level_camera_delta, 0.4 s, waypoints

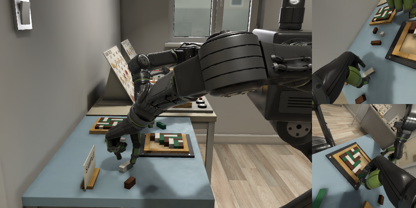R -18 356 979, 0 100 1, 28 1 -96, 4, tips 15 32 124, 16 57 125, 7 44 67, -10 40 59, -21 40 54. L -84 381 751, 1 100 0, 84 -1 -54, 20, tips 15 -23 124, 15 -71 125, 6 -44 74, -10 -40 66, -21 -39 60. Base. Camera 419, 0 28 96, 100 -1 0

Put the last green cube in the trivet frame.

R511505439499533500496t502511497i502490497m500500497r500500498l500501498 L500500500500500500501t500500500i499500500m500500500r500500500l500500500 B500500500
